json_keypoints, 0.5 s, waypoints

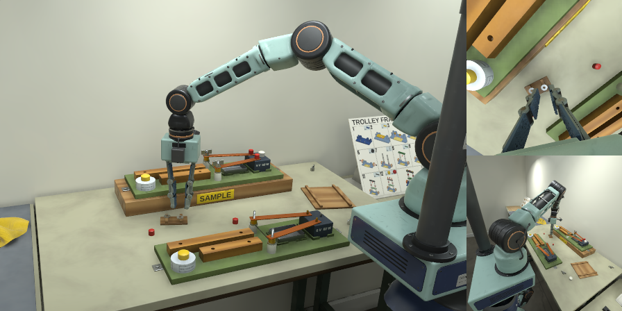R 514 397 67, 0 1 -100, -48 -88 0, 25. Base. Camera -573 757 627, 85 -40 -35, -41 -91 4
{"arm": {"points": [514.7, 396.7, 187.2, 525.3, 417.2, 67.3, 503.7, 377.8, 67.1]}, "base": [0.0, 0.0, 0.000]}

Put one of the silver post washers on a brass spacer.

{"arm": {"points": [512.7, 399.7, 153.3, 523.5, 420.0, 33.5, 501.8, 380.7, 33.2]}, "base": [0.1, 0.0, 0.000]}
